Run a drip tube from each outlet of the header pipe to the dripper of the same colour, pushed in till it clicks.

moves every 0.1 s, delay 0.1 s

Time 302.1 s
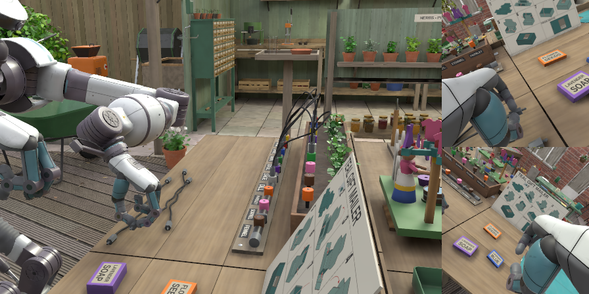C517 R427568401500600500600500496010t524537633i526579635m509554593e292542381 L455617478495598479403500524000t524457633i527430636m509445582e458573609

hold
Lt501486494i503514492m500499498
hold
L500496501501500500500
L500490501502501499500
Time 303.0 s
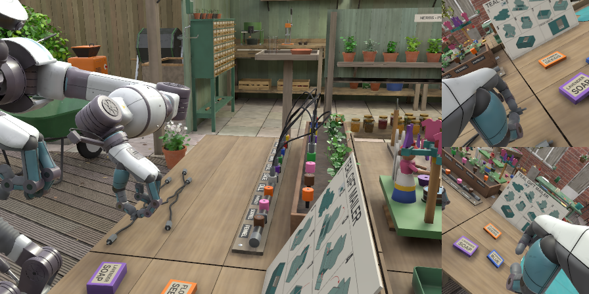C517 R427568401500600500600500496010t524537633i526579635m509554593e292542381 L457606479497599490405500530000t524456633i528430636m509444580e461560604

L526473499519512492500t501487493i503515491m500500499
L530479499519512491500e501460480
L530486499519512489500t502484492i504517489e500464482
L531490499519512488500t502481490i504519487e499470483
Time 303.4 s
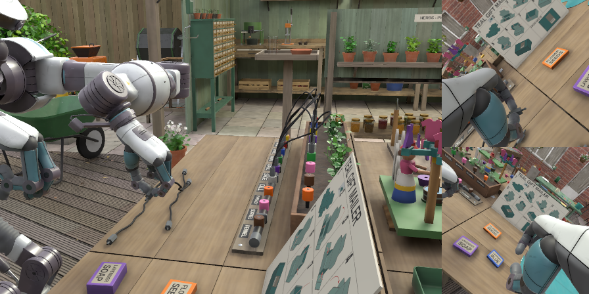C517 R427568401500600500600500496010t524537633i526579635m509554593e292542381 L467597480507599515410500545000t524457633i527430636m509444579e462547598

L530494499519512488500i504520487e498475484
L530497499518512487500i505520486m500500501e497475485
L529499499517513486500t503480489i504521486e497479487
L529500499516513485500m500501502e497483489
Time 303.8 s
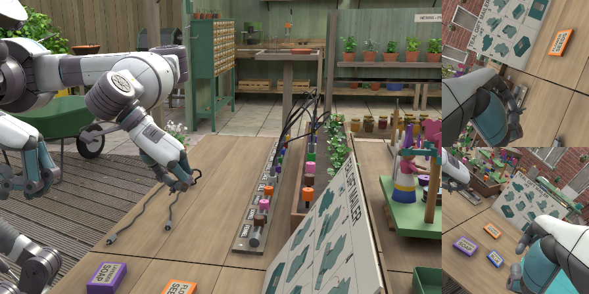C517 R427568401500600500600500496010t524537633i526579635m509554593e292543381 L481593481528588539420499560000t524456633i528430636m509444579e461535590

L530502500515513484500t503479488i505522485e497485491
L530503500514513483500e497485493
L531504501514512483500t503478488i505522484e497487492
L532505501513512483500
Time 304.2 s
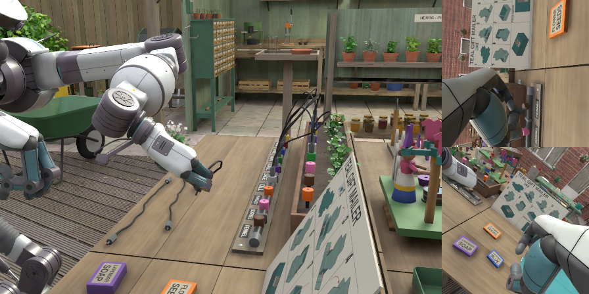C517 R427568401500600500600500496010t524537633i526579635m509554593e292543381 L497593482557564551434500575000t524456633i527430636m509445581e460527584

L534507502512513483500t503477487i505523483
L536509502511513482500e500499501
L537513503510512482500t503476486i505524482e500501500
L537516503508511484500e503516505
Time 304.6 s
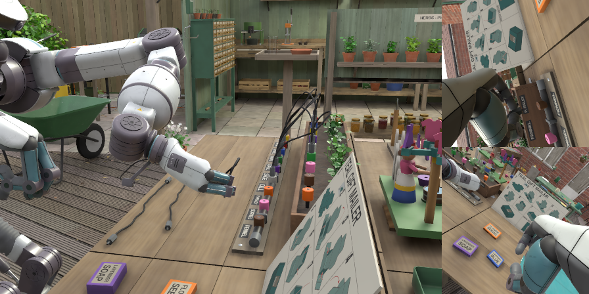C517 R427568401500600500600500496010t524537633i526579635m509554593e292543381 L511594483577541549446499584000t524456633i527430636m509445581e460526584

L533520502506509488500i505525482e506535512
L526524502503505493500e506545514
L518521502501503496500t504475485i506526480m500499499e503532508
L509515501
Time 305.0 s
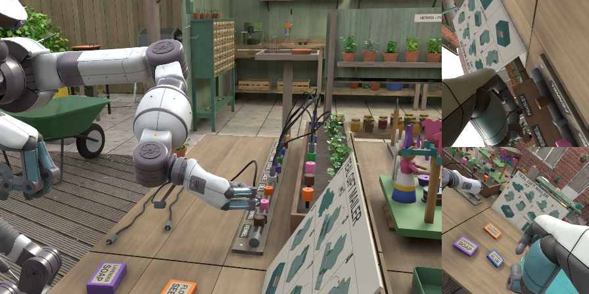C517 R427568401500600500600500496010t524537633i526579635m509554593e292542381 L526602484588521543456499590000t524456633i527430636m509445581e461540587

L503508500t504474484
L500504500
Lt504473484i507527479m500500499
hold
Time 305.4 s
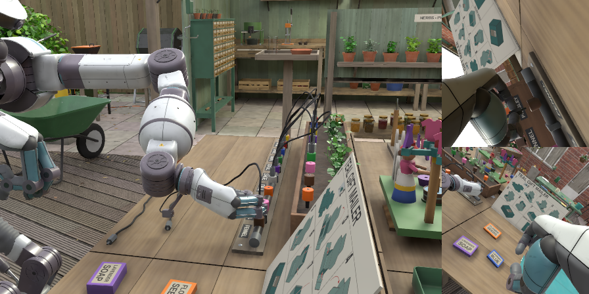C517 R427568401500600500600500496010t524537633i526579635m509554593e292542381 L528605484589520542457499590000t525456633i527430636m509444580e461542587

Lt504472483i507528478
hold
hold
hold
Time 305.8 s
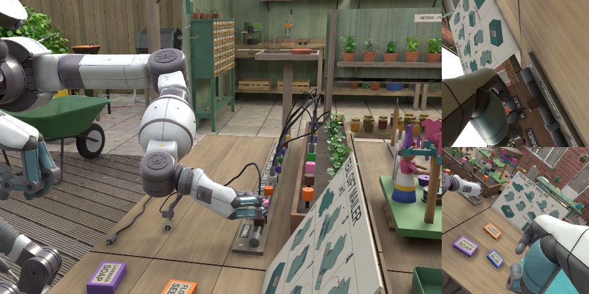C517 R427568401500600500600500496010t524537633i526579635m509554593e292542381 L528605484589520542457499590000t525456633i527430636m509444579e461542588

hold
hold
hold
hold
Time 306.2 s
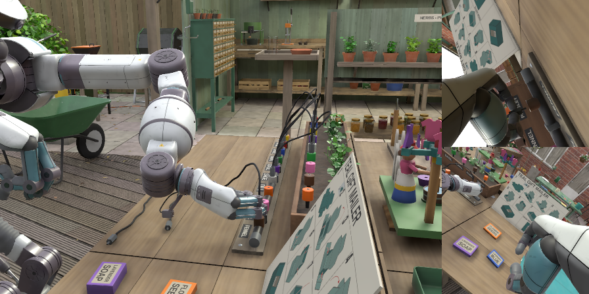C517 R427568401500600500600500496010t524537633i526579635m509554593e292542381 L528605484589520542457499590000t525456633i527430636m509444579e461542588

hold
hold
hold
hold
